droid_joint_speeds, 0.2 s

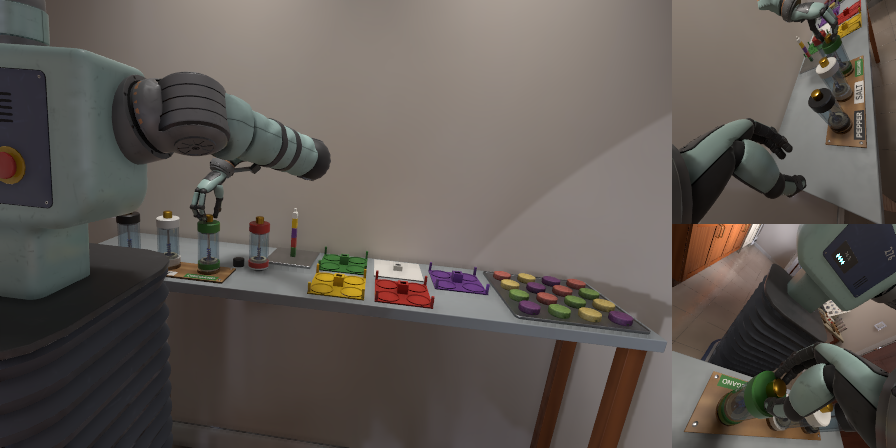R joints 67 45 -60 94 152 -116 -53, 383 -111 1007, 0 0 -100, -90 44 0, 27, tips 12 20 104, 20 59 105, 6 59 105. L joints 102 100 -114 136 86 -34 30, 369 262 1046, 0 0 -100, -77 64 0, 33, tips 13 -17 104, 20 -62 105, 6 -62 105. Torso joints 319. Base. Camera -517 -514 1244, 97 8 -24, 11 -99 8

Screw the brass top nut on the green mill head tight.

[0.00, -0.02, 0.00, -0.01, -0.01, 0.01, 0.00, 0.78, 0.004, 0.027, 0.000, 0.000, -0.025, 0.000, 0.000, -0.030, 0.000, 0.00, 0.00, 0.00, 0.00, 0.00, 0.00, 0.00, 0.60, 0.000, 0.000, 0.000, 0.000, 0.000, 0.000, 0.000, 0.000, 0.000, 0.000, 0.000, 0.000, 0.00]
